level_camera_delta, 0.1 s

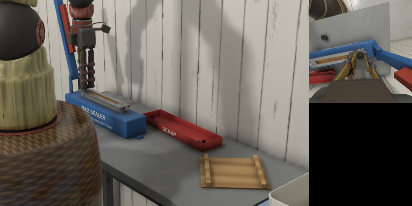R -226 465 1555, 1 100 0, -52 1 85, 24. Camera 576, 0 33 94, 100 0 0

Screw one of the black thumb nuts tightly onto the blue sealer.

R500500500500522500496
